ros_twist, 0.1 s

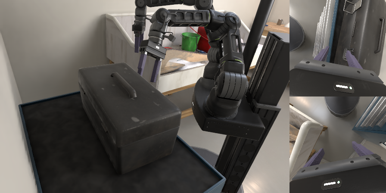R 549 -199 107, 0 0 -100, 0 100 0, 110. L 417 246 130, 7 56 -83, 68 58 45, 67. Camera 303 996 498, 13 -84 -52, -98 -19 7

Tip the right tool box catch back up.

right_twist: {linear: {x: 0.002, y: 0.004, z: 0.000}, angular: {x: 0.00, y: 0.00, z: 0.00}}
right_gripper: {position: 0.110}
left_twist: {linear: {x: -0.019, y: -0.033, z: 0.017}, angular: {x: -0.02, y: -0.03, z: -0.04}}
left_gripper: {position: 0.068}
